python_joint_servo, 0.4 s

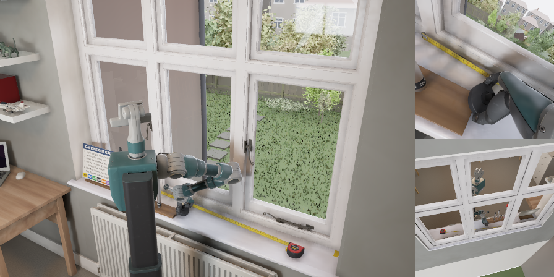R joints 42 63 -95 122 1 -73 132, 399 -221 27, 15 18 -97, 76 -65 0, 72, tips 15 4 125, 24 91 126, 6 92 125, -10 40 60, -21 39 55. Torso joints 809. Base. Camera -1384 -73 1233, 91 -16 -39, -17 -99 -1
arm.servo_j([0.735, 1.098, -1.657, 2.121, 0.026, -1.271, 2.297])
arm.gripper.move(0.072)
arm.move_thumb(0.015, 0.004, 0.125)
arm.move_index(0.024, 0.091, 0.126)
arm.move_middle(0.006, 0.092, 0.125)
arm.move_ring(-0.010, 0.040, 0.060)
arm.move_little(-0.021, 0.039, 0.055)
torso.move(0.809)
base.move(0.000, 0.000, 0.000)

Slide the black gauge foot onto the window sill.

arm.servo_j([0.753, 1.121, -1.656, 2.168, 0.049, -1.295, 2.239])
arm.gripper.move(0.057)
arm.move_thumb(0.016, 0.036, 0.122)
arm.move_index(0.023, 0.075, 0.126)
arm.move_middle(0.006, 0.076, 0.124)
arm.move_ring(-0.010, 0.041, 0.057)
arm.move_little(-0.021, 0.040, 0.053)
